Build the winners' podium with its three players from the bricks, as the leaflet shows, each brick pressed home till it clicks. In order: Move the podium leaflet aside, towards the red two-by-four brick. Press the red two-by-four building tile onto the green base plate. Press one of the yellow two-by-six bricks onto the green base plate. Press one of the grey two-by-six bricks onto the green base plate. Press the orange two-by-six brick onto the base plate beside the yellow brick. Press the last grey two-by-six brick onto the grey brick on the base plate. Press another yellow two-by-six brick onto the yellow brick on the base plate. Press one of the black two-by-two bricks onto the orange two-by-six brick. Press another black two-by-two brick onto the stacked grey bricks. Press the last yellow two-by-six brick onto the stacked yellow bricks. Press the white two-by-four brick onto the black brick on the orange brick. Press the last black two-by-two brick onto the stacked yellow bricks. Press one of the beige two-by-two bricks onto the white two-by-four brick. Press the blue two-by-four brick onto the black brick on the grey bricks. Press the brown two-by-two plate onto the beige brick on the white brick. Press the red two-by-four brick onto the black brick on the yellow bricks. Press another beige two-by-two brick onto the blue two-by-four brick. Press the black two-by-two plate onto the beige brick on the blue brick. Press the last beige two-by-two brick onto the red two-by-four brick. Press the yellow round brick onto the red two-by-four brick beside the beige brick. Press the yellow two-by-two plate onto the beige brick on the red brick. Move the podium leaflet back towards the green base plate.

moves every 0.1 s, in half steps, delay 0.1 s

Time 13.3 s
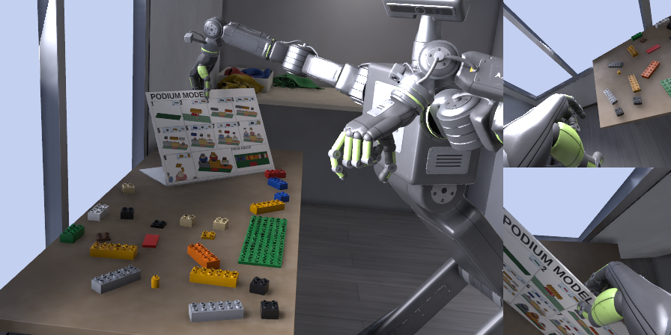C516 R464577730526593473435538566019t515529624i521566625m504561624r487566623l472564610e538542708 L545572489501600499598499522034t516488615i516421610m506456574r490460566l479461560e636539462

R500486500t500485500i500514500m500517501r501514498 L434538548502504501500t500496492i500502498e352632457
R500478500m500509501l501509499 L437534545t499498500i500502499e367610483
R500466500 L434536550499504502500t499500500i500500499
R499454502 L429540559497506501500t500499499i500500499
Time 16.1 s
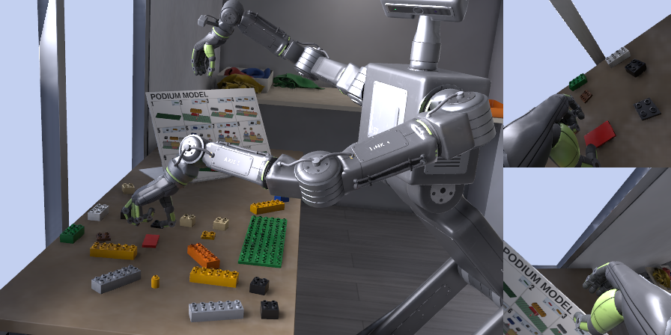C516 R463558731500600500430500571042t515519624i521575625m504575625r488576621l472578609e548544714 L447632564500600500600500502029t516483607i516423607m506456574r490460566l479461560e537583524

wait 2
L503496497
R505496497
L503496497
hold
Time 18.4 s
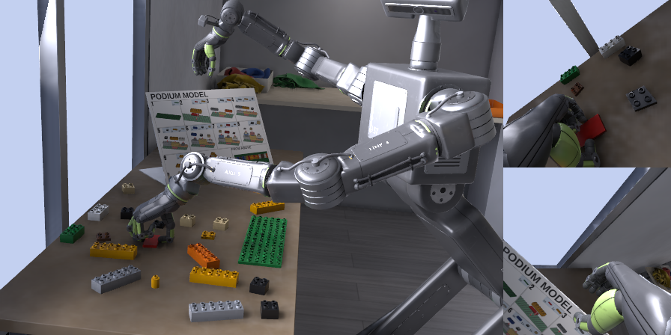C516 R463558731500600500430500571042t515519624i521575625m504575625r488576621l472578609e549544714 L448642564500600500600500502016t517476606i517433607m506456572r490460564l479461558e537584524

L503492499t501490497i502511496m500500497r500500497l501499498
L503484499m500500497l501499498
L509468499500502500500m500500497r500500497l500500498
L523460501
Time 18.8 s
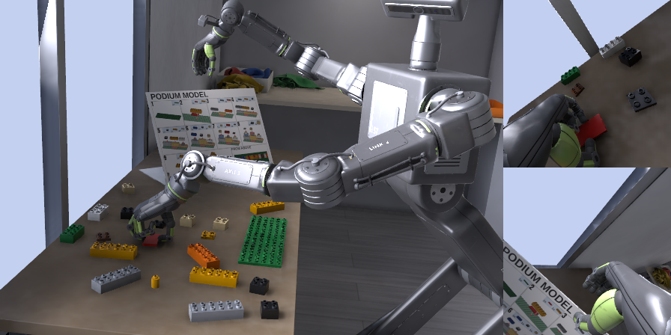C516 R463559731500600500430500571042t515519624i521575625m504575625r488576621l472578609e549544714 L448640564500600500600500502015t517475607i518433608m506456569r490460561l479460555e537583523

L554464509500504500500m500500497r500499497l500500498
L583476516500506500500
L601488518500506500500m500500497r500499498l500499498
L605494519501506498500e530522453
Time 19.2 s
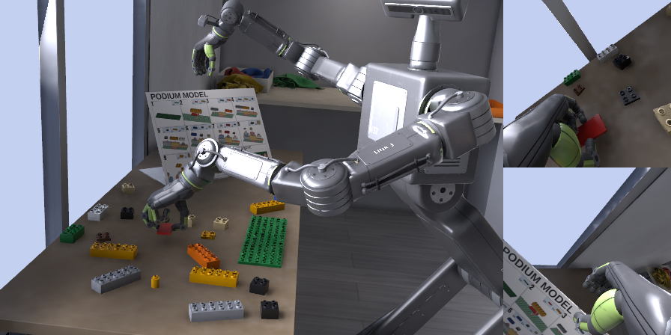C516 R463558731500600500430500571042t515519624i521575625m504575625r488576621l472578609e549544714 L460633567499600500600501499015t517475607i518433608m506456565r490459558l479460553e542587511

L607498521501506498500m500499498r500499498l500499498e527518460
L605498521501506498500
L605498519501506498500
L605498519499506497500r499498499
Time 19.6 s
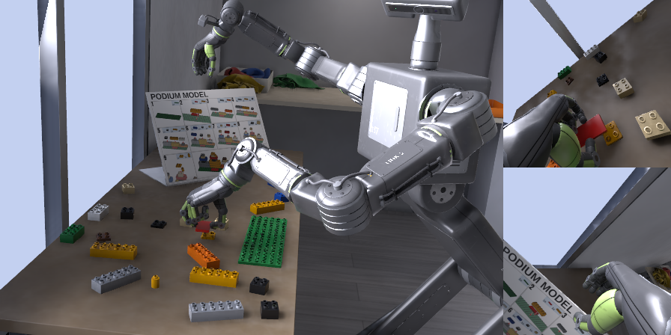C516 R463559731500600500430500571042t515519624i521575625m504575625r488576621l472578609e549544714 L482632571499600501600501495016t517475607i518433608m506455563r490459556l478459551e549591503

L599498519499506497500
L585500517501506498500e516514490
L565506512e511510493
L548510509498504499500
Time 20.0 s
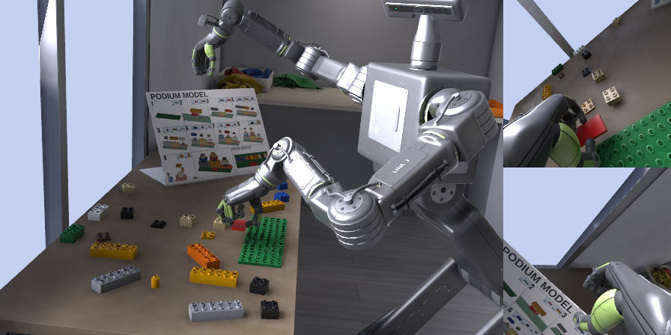C516 R463558731500600500430500571042t515519624i521575625m504575625r488576621l472578609e549544714 L502632575500600501600500491016t517475607i518433608m506455563r490457556l478459551e553595500

L528510505
L514508502
L506504500
hold
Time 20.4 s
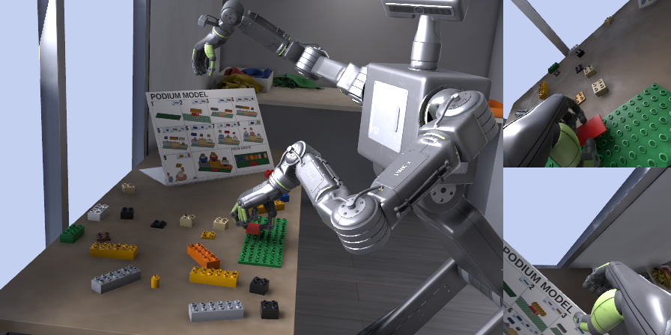C516 R463558731500600500430500571042t515519624i521575625m504575625r488576621l472578609e548544714 L507634576500600500599500489016t517475607i518433608m506455563r490457556l478459551e554596500

L503500499
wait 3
Rt500499500i500501500
Rt500492502i501509502m500505501r500494498l500498500
Rt500482502i502518502m501515502r501475486l503484497
Rt500474500i503526499m502525501r502465466l506468484
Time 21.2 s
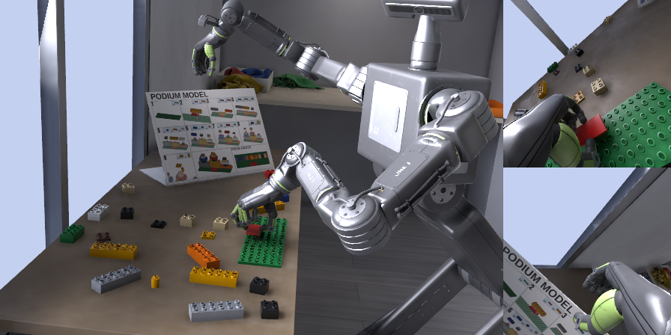C516 R463558731500600500430500571050t515514625i521581627m504578626r488573620l472577609e549544714 L507635576500600500599500489016t517475607i518433608m506455563r490457556l478459551e554597500

Rt500477497i502518498m502525499r502473456l507464462
Ri501512497r501489464l503478456
Rr501498482l502493471
Rl500501488
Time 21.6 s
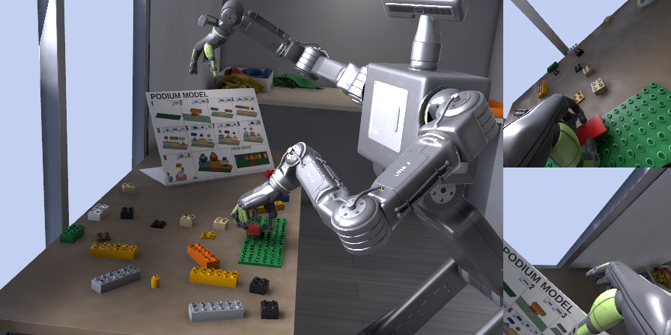C516 R463558731500600500430500571096t515489623i524604625m506605626r490540573l479538567e549544714 L507635576500600500599500489016t517475607i518433608m506455563r490457556l478459551e554597500

Rr500500498l500500496
Rr500500498l500501497 L500500500504500499500
Rr500501496l500500498 L497506503511500499500
Rr500500498 L497510503511500497500
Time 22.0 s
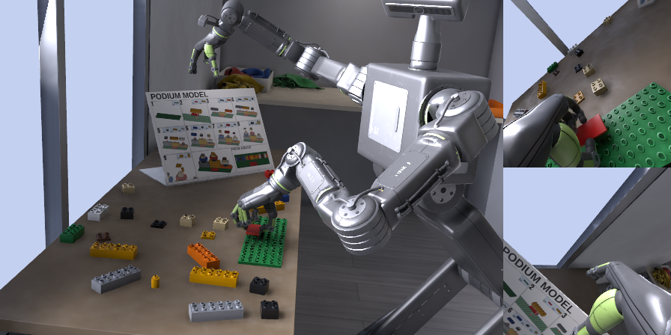C516 R463558731500600500430500571096t515487623i524606624m506606625r490540569l479539560e549544714 L506635577500600502599500489016t517475607i518433608m506455563r490457556l478459551e555597500

Rr500500498 L500508500
Rr500500499 L503504499
L503504499
L502506501
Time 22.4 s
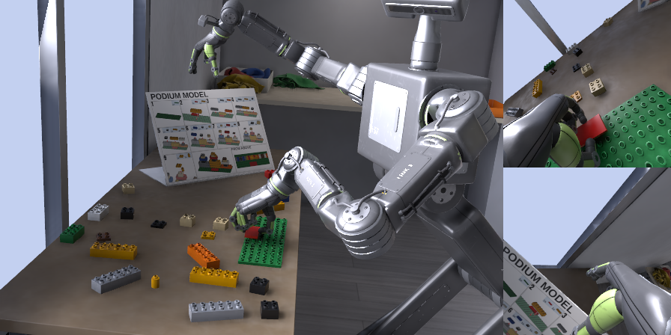C516 R463558731500600500430500571096t515487623i524606624m506606625r490540567l479539560e549544714 L506637577502600506599499489016t517475607i518433608m506455563r490457556l478459551e556598499

L503506499
L503504499
hold
hold
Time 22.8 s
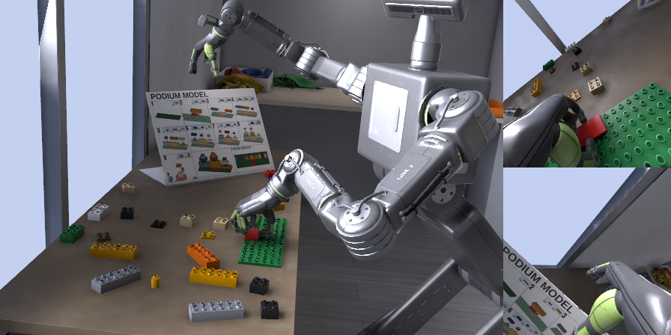C516 R463558731500600500430500571096t515487623i524606624m506606625r490540567l479539560e549544714 L506638577501600506599499489016t517475607i518433608m506455563r490457556l478459551e557599499

L503498499500502500500
L500498500
hold
hold
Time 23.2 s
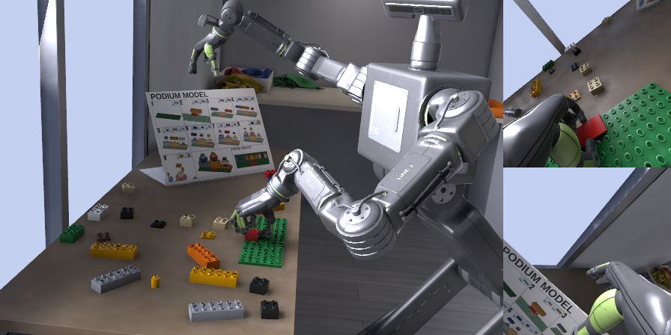C516 R463558731500600500430500571096t515487623i524606624m506606625r490540567l479539560e549544714 L506638577501600506599499488016t518475607i518433608m506455563r490457556l478459551e556598499

L503500499
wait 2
Lt500495498i501506498
L503498499t500501500i500501500
L503496499t500502500i500498500
Lt499505501i499496500
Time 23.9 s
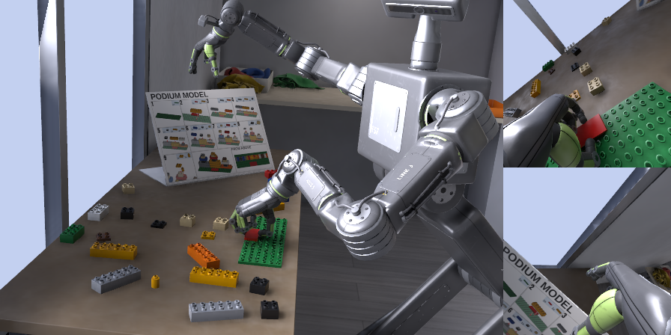C516 R463558731500600500430500571096t515487623i524606624m506606625r490540567l479539560e549544714 L506638577502600506599499488017t518476607i518433608m506455563r490457556l478459551e556598499

L501490498t499507500i499492500m500501503r500501502l500501501
L502486501499500502500t499503499m500500506r501503503l501502505
L503484503493500502500i500497500m500502507r500501505l500501504
L507484504489498503500t500494499i500506499m500500508r500501509l501501507
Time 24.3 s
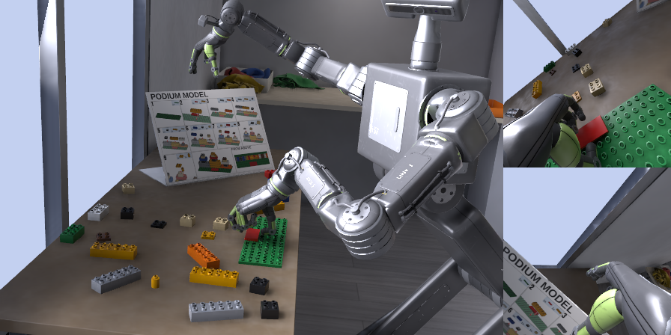C516 R463558731500600500430500571096t515487623i524606624m506606625r490540567l479539560e549544714 L506636578501600504599500488025t516481607i517426608m506456569r490459559l478460554e555598500

L506486502i500506500
L504492501i500505500
Lt501497500i501505500
L503500499i501505500
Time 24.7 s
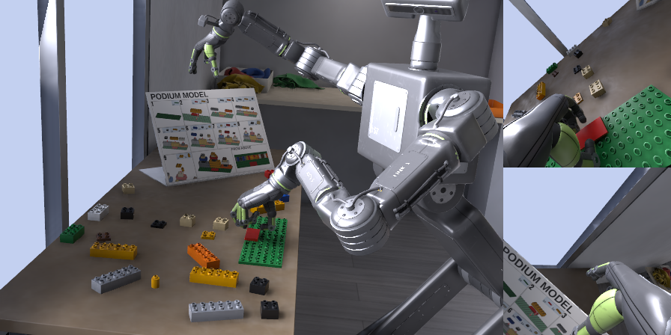C516 R463558731500600500430500571096t515487623i524606624m506606625r490540567l479539560e549544714 L507635578500600500599500489016t517475606i517432608m506456574r490459566l479461559e554597502

L503502499i501505500
L503504499t500497500i500505500
L501504498t500496500i500505500
Lt500496500i500505500
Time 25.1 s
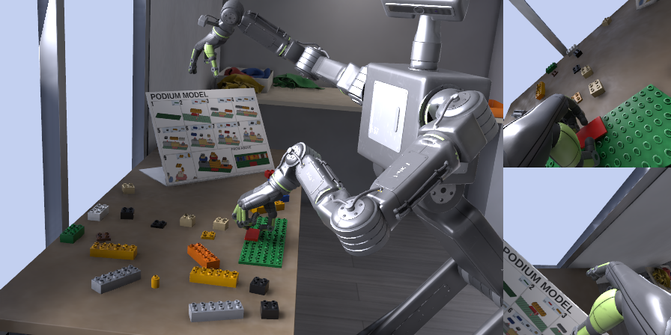C516 R463558731500600500430500571096t515487623i524606624m506606625r490540567l479539560e549544714 L507636578500600500599500489010t517472606i518439608m506456574r490459566l479461559e554598502

L503502499t500496500i501505500
L503502499t500496500i501506500
L503506499t500496500i501506500
L503508499t500496500i500506500
